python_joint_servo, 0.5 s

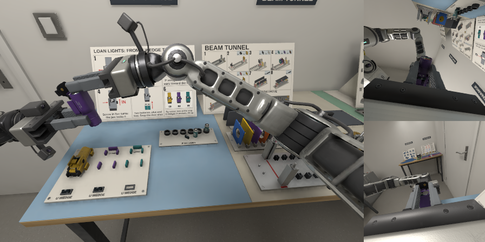R joints 74 14 -61 91 -74 39 -29, 449 169 268, 2 99 -16, 100 -2 -1, 22. L joints 43 59 -42 92 162 -70 94, 441 175 193, -3 -99 11, 100 -3 0, 28. Torso joints 366. Base. Camera 127 -10 395, 80 -9 -59, -11 -99 0
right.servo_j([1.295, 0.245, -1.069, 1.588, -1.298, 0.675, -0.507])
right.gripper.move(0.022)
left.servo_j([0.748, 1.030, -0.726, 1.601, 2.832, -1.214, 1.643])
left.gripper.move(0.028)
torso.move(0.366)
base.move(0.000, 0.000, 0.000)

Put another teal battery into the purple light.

right.servo_j([1.735, 0.072, -1.199, 1.291, -1.260, 1.137, -0.289])
right.gripper.move(0.000)
left.servo_j([0.748, 1.031, -0.725, 1.602, 2.833, -1.213, 1.643])
left.gripper.move(0.000)
